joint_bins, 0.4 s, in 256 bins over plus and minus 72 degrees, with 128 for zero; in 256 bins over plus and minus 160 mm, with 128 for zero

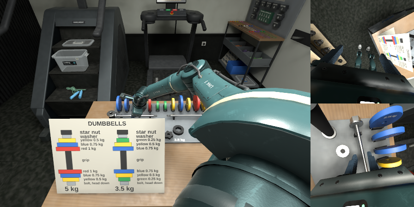R joints 75 50 -117 57 -86 24 -33, 600 -463 71, 49 -4 -87, 62 -69 38, 30. L joints 126 23 -115 62 123 -97 34, 547 180 496, 0 0 -100, 0 -100 0, 110. Torso joints 497. Base. Head -49 39. Camera 86 -64 656, 51 -59 -63, -75 -66 0

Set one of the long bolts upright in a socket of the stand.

114 115 141 102 145 129 103 69 128 128 128 128 128 128 128 255 128 128 128 128 128 128
